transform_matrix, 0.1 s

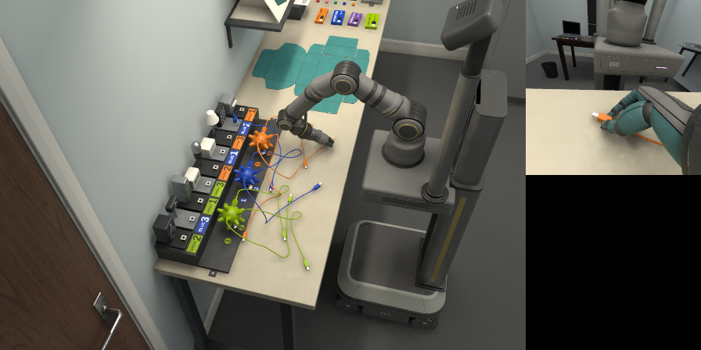R 336 -68 12, -28 -54 -80, -88 47 0, 0, tips 14 30 105, 13 50 106, 5 36 61. Base. Camera 105 1312 1491, 23 -60 -77, -96 -27 -7
matrix: -0.374 -0.884 -0.280 0.336 -0.704 0.467 -0.535 -0.068 0.604 -0.003 -0.797 0.012; gripper: 0.000; thumb: 0.014 0.030 0.105; index: 0.013 0.050 0.106; middle: 0.005 0.036 0.061
base: 0.000 0.000 0.000

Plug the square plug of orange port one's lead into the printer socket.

matrix: -0.375 -0.884 -0.279 0.337 -0.705 0.467 -0.534 -0.068 0.603 -0.004 -0.798 0.013; thumb: 0.015 0.052 0.095; index: 0.017 0.029 0.095; middle: 0.005 0.036 0.058
